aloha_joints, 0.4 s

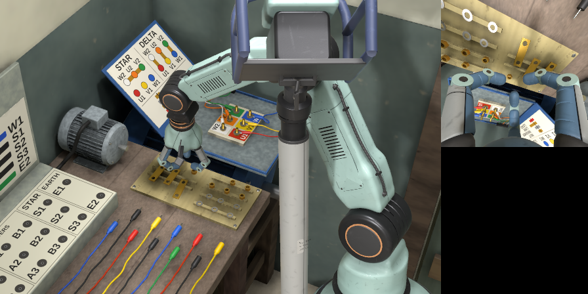R joints -35 20 102 -17 49 11, 404 255 77, 9 -8 -99, 82 57 3, 32, tips 0 -24 133, 21 12 133, -21 12 133. Torso joints 166. Base. Camera -847 685 1344, 68 -28 -67, -37 -93 2
[-0.614, 0.342, 1.774, -0.298, 0.859, 0.197, 0.23, 0.000, -0.024, 0.133, 0.021, 0.012, 0.133, -0.021, 0.012, 0.133, 0.166, 0.000, 0.000, 0.000]

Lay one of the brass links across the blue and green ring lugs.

[-0.713, 0.388, 1.794, -0.388, 0.825, 0.228, 0.23, 0.000, -0.024, 0.133, 0.021, 0.012, 0.133, -0.021, 0.012, 0.133, 0.166, 0.000, 0.000, 0.000]
